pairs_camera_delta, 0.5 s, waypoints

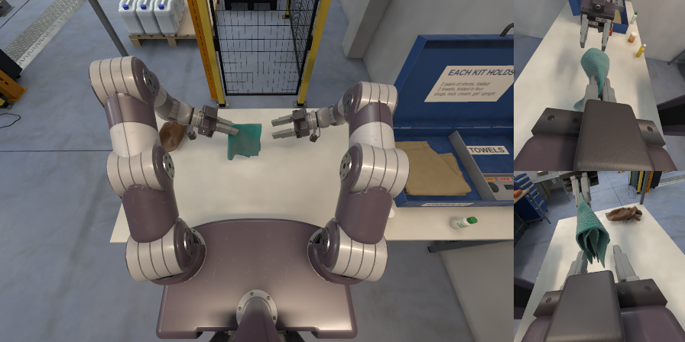R 71 -160 781, -94 16 29, 0 -88 47, 50. L -81 -151 743, 89 21 40, 0 89 -45, 11. Base. Head 0 62. Camera 1662, 0 -47 -88

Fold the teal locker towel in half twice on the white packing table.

R: position x=+11 y=+25 z=+38 rotation rx=+0.1 ry=-8.9 rz=+5.0 grip=-3 | L: position x=+0 y=-8 z=-15 rotation rx=-0.2 ry=+3.4 rz=-1.6 grip=-5
